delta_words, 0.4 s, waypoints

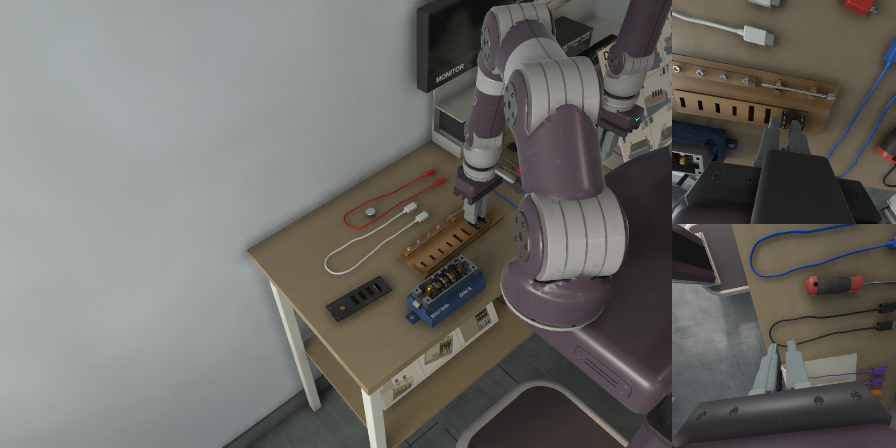R 485 816 921, 0 100 -1, -60 1 80, 12. L 207 887 832, 0 100 0, 78 0 63, 17. Base. Camera 940, -8 73 68, 99 11 0

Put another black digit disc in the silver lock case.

R right 0 tipaway 0 L down 9 tipaway 0
